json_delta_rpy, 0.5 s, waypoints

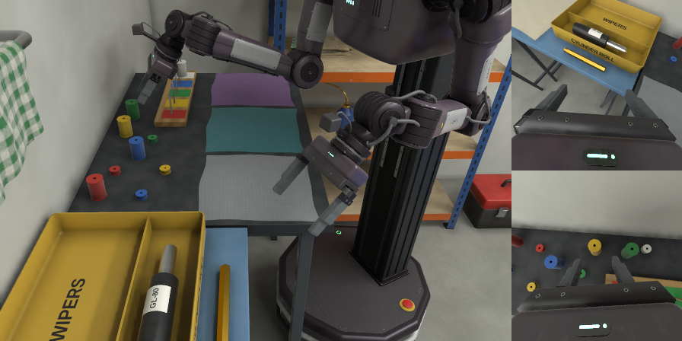R 558 -331 917, 55 -15 -82, -27 -96 0, 57. L 442 262 934, 71 0 -71, 0 -100 0, 110. Base. Camera 773 734 1422, -38 -72 -58, -89 46 1

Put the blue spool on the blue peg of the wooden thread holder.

{"right": {"position": {"x": 45.4, "y": 105.3, "z": -37.8}, "rotation": {"roll": -0.1, "pitch": -0.1, "yaw": 5.0}}, "left": {"position": {"x": 0.0, "y": 0.2, "z": -0.1}}, "base": {"forward": 0.0, "left": 0.2, "turn_left": 0.0}}
